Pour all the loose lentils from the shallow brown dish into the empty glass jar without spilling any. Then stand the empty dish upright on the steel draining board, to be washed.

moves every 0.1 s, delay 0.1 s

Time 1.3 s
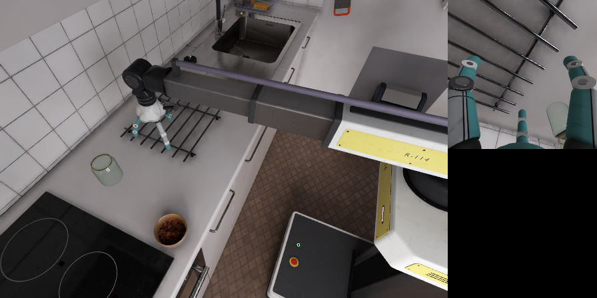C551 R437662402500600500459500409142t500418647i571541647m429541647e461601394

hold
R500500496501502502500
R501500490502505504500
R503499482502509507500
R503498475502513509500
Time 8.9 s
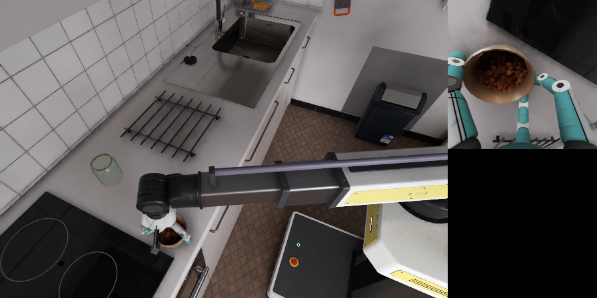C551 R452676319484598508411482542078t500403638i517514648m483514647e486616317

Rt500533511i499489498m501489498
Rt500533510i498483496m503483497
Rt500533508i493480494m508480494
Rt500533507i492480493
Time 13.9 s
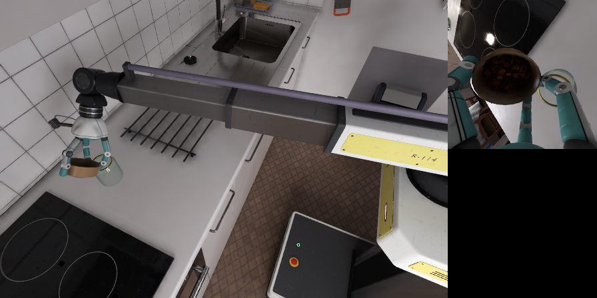C551 R396646355479579443527561575077t500416642i518522649m483522649e434597384

R497487504491503504500
R500485502490501505500
R501486502492500504500
R501490501494500503500
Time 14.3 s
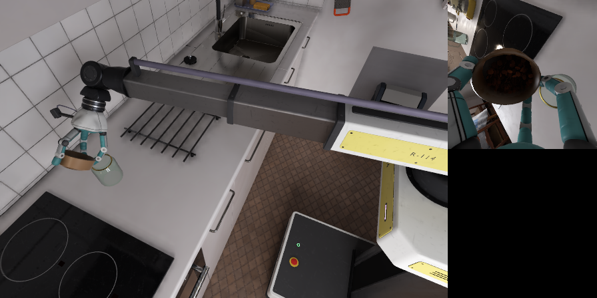C551 R395640356472570435527571565077t500416642i518522649m483522649e436597389

R500494500
hold
hold
hold
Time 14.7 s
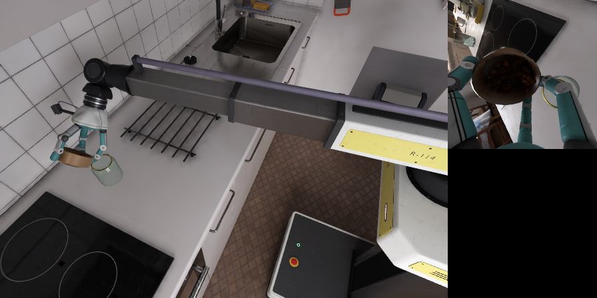C551 R395638356470567432526574562077t500416642i518522649m483522649e437597391

hold
hold
hold
hold
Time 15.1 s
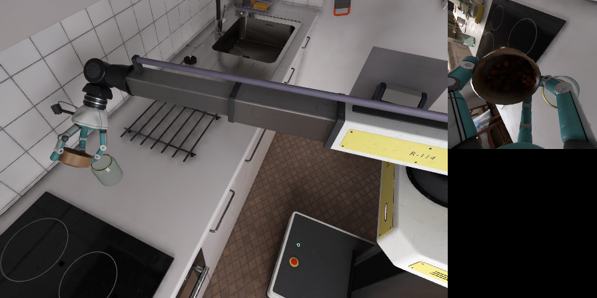C551 R395638356470567432526574562077t500416642i518522649m483522649e437597391

R500502501
R500508501e500509501
R500516500e500516500
R501520500e500520500
R501517500e500518500
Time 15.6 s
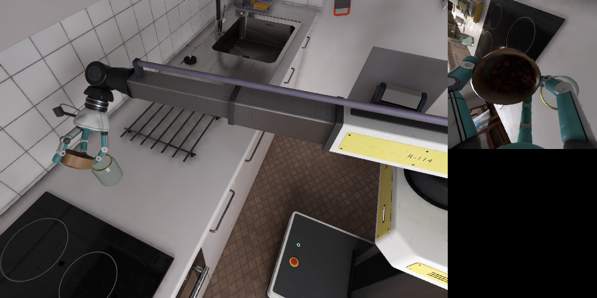C551 R395642356470567432526574562077t500416642i518522649m483522649e437601391

R500509500e500510500
R500502500
hold
hold
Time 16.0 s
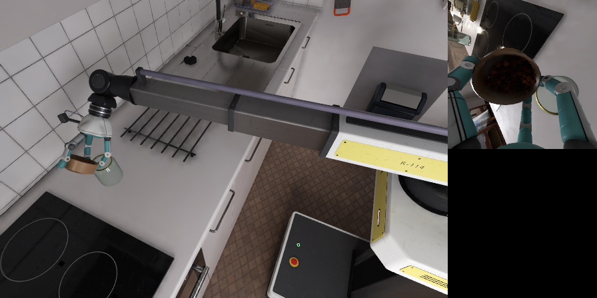C551 R395647356470567432526574562077t500416642i518522649m483522649e437606391

hold
R500495501497500501500m503491498
R499491502495500502500
R499489502494500503500
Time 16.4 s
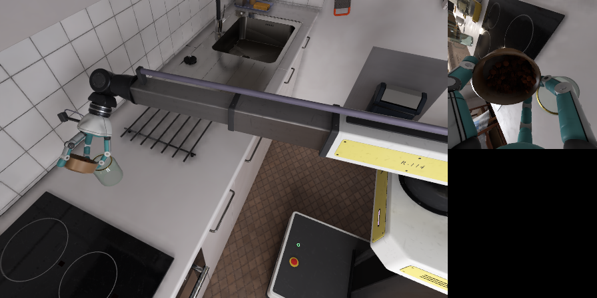C551 R395646356470565430525576560077t500417642i518522649m483522649e437605392

R500489501494500503500t500516505
R501489501494500503500t500511503m503489498
R500489501493500502500i497490498m503491498
R500488501493500502500
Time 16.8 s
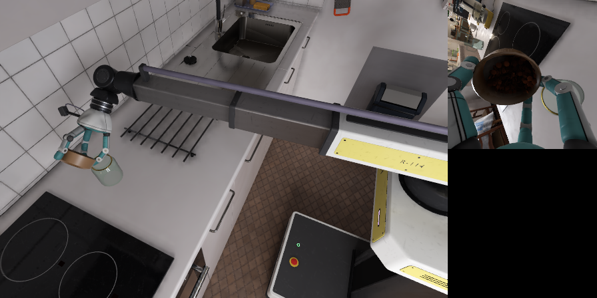C551 R395641357467557425522582553078t500417642i518522649m483523649e439605395

R500488501494500503500
R501488500494500503500
R500489500494500503500
R500493500
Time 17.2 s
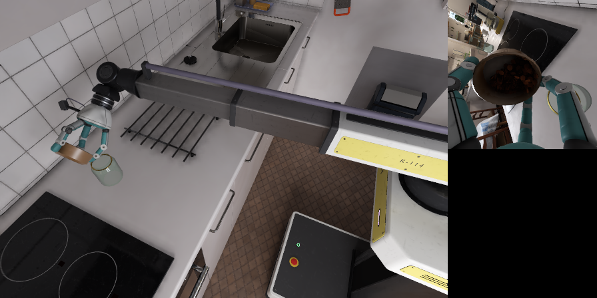C551 R395636357465549420519587545078t500418642i518523649m483523649e440605398

hold
hold
hold
hold
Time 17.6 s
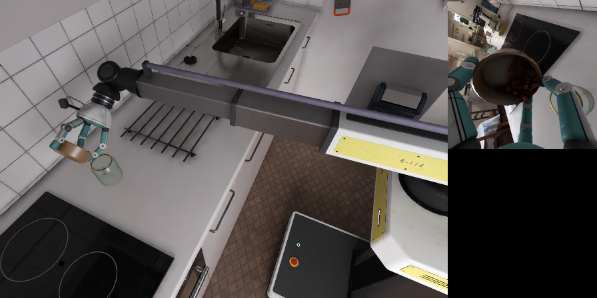C551 R395634357465547419518588544078t500418642i518523649m483523649e440605399

hold
hold
hold
R500503500e500504500
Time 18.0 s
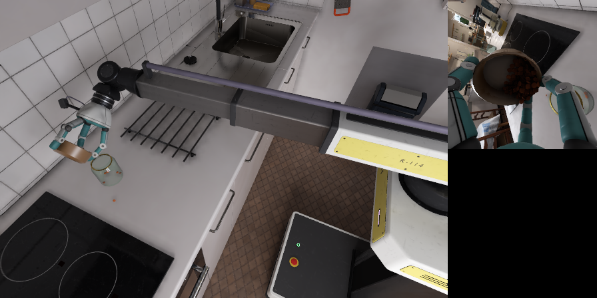C551 R395635357465547419518588544078t500418642i518523649m483523649e440605399

R500510500e500511500
R500518500e500518500
R500524500e500521499
R500524500e500522500
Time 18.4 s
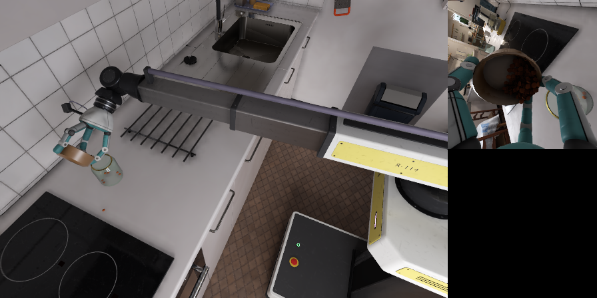C551 R395640357465547419518588544078t500418642i518523649m483523649e440610399

R500520500e500522501
R501513500e500515501
hold
hold
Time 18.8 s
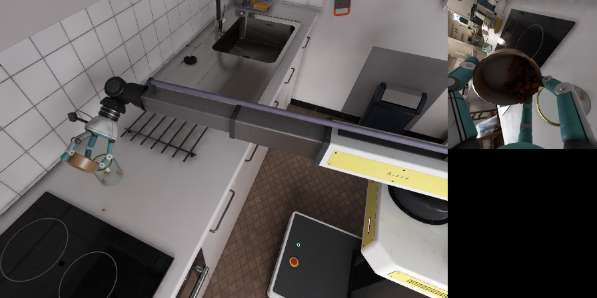C551 R395648357465547419518588543078t500418642i518523649m483523649e440619399

hold
hold
R500499502
R500499503
R500500504
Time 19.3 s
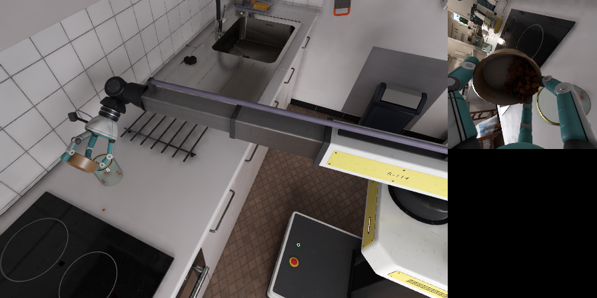C551 R395647357465547419518588543078t500418642i518523649m483523649e440619399

R501499504500501500500
R501498504499501501500
R501496503
R500495502498500501500
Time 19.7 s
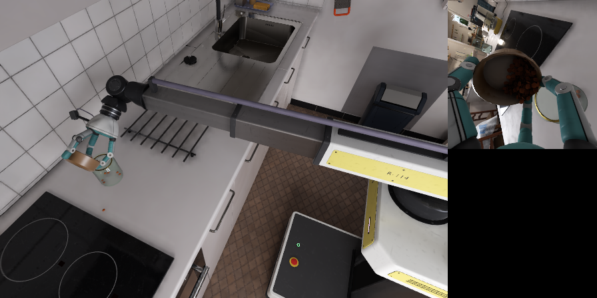C551 R395647359464546419518589543078t500418642i518523649m483523649e441619400

R500494501497500501500
R500494500497500502500
R501494500497500502500
R501494500497500501500
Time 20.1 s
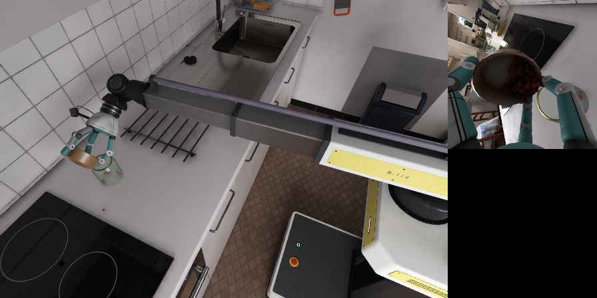C551 R395645359463543418516590540078t500418642i518523649m483523649e441618402

R500495500497500501500
R500497500498500501500
hold
hold
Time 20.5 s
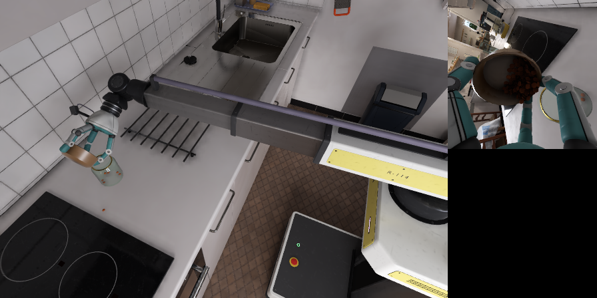C551 R395643359463540416515592537078t500418642i518523649m483523649e441618402

hold
R500502500e500504500
R500507500e500509500
R500512500e500513500
R500512500e500512500
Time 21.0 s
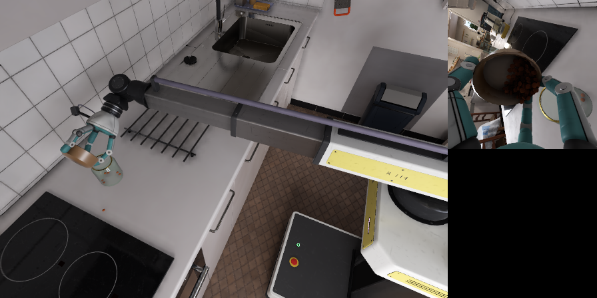C551 R395644359463540416515592537078t500418642i518523649m483523649e441620402

hold
hold
hold
R500499499
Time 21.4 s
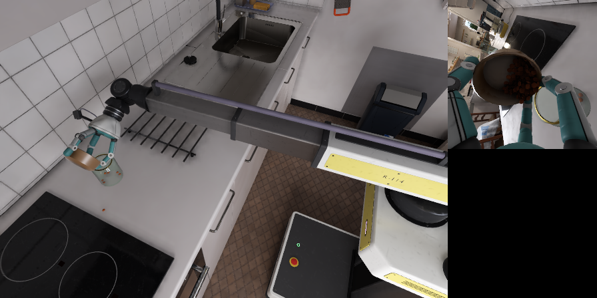C551 R395647359463539416515592537078t500418642i518523649m483523649e441623402

hold
R501500502
R502500505
R501500501
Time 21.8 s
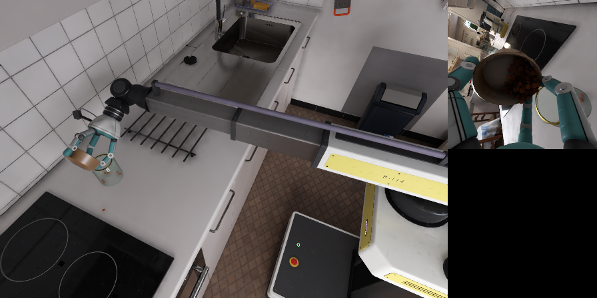C551 R395647359463540416515592537078t500418642i518523649m483523649e441623402

R499499496
R500499498
R502500504
hold
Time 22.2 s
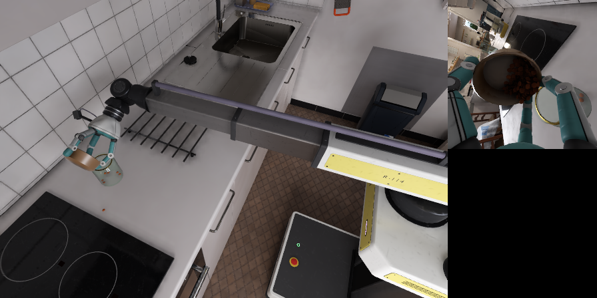C551 R395647359463539416515592537078t500418642i518523649m483523649e442623402

R500500499
R499499497
hold
R500496501498501500500
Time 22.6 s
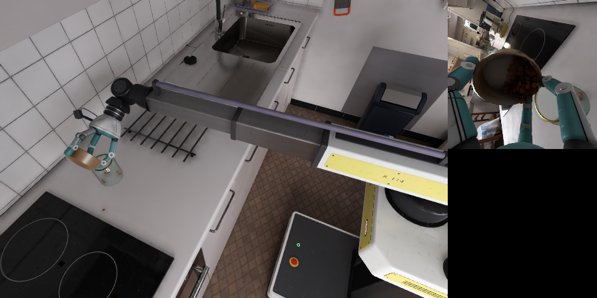C551 R395647359463540416515592537078t500418642i518523649m483523649e442623403

R500493501497501501500
R501492501496500502500
R501492500496500502500
R500492500496500502500
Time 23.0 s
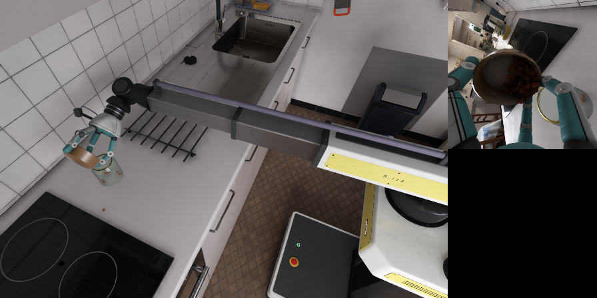C551 R395645359461536415514593533078t500418642i518523649m483523649e442623404

R500492500496500502500
hold
hold
hold
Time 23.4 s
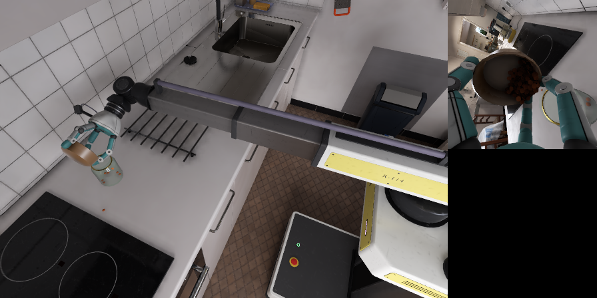C551 R395642359461531413512595529078t500418642i518523649m483523649e443623404

hold
hold
hold
hold
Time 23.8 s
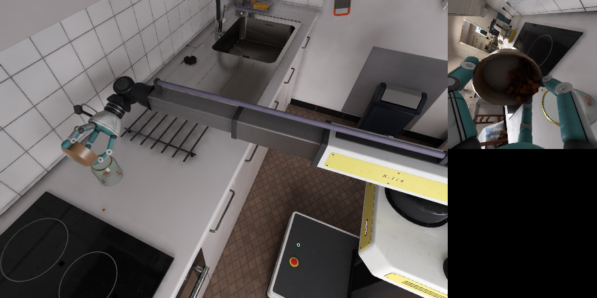C551 R395642359461531413512595529078t500418642i518523649m483523649e443623404

R500502500e499504501
R500508500e499510501
R500513500e500514501
R500513500e500513501
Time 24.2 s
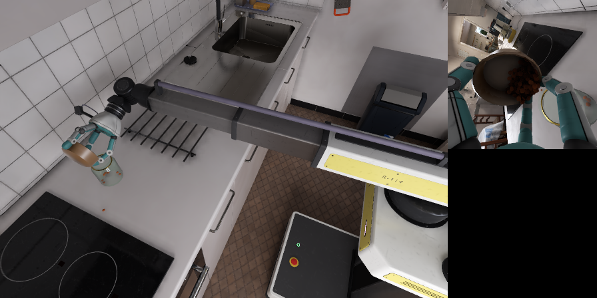C551 R395644359461531413512595528078t500418642i518523649m483523649e443625404

hold
hold
hold
hold
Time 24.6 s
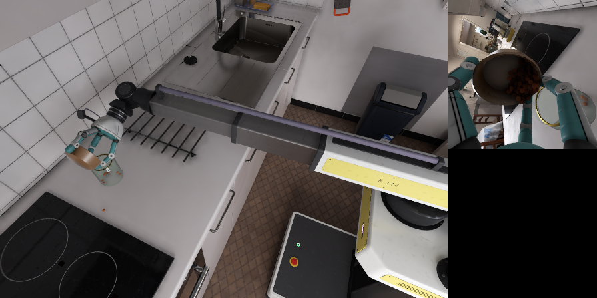C551 R395647359461531413512595528078t500418642i518523649m483523649e443628404

R500500500500499500500
R501500502
R502500504
R501499501
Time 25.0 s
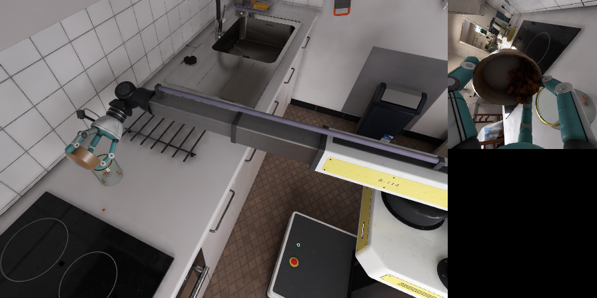C551 R395647360461531413512595529078t500418642i518523649m483523649e442628405

R499499496
R500500499
R502500504
hold
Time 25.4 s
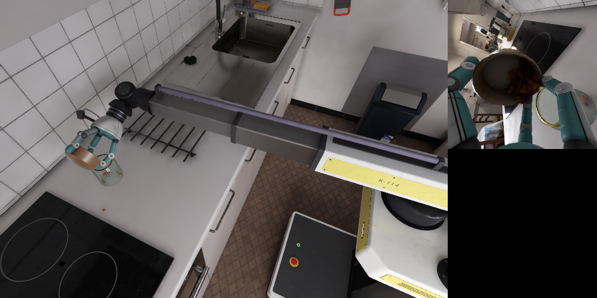C551 R395647359461531413512595529078t500418642i518523649m483523649e442628405

R500499499
hold
R500499499
R500497500498500501500
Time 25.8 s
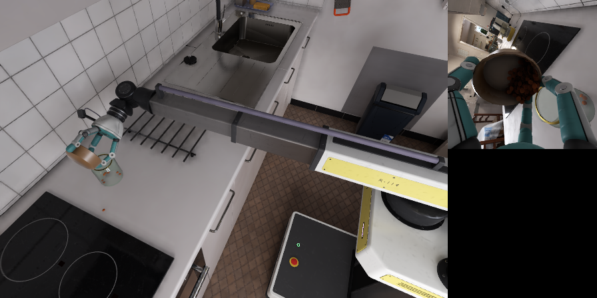C551 R395647360461531413512595528078t500418642i518523649m483523649e443628405

R500493500497500501500
R500492501496500502500
R500492501496500502500
R501492500496500502500
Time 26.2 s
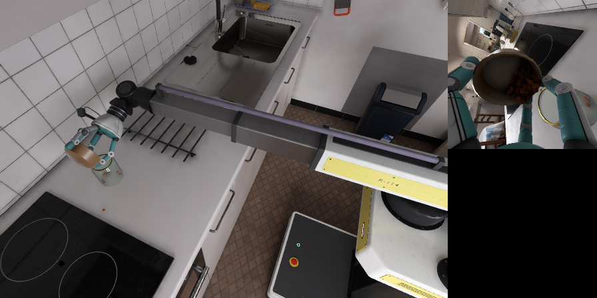C551 R395645360461527412510596525078t500418642i518523649m483523649e443628406

R501493500497500501500
R500495500498500501500
hold
hold
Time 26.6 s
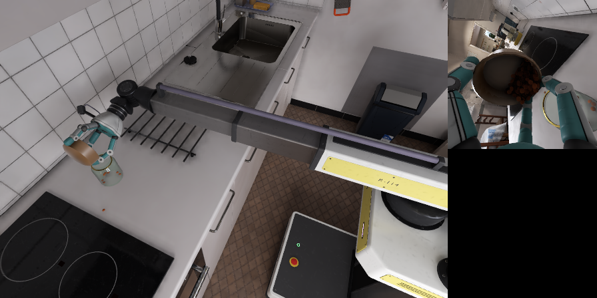C551 R395642360461522411508597521078t500418642i518523649m483523649e443628406

hold
hold
hold
hold
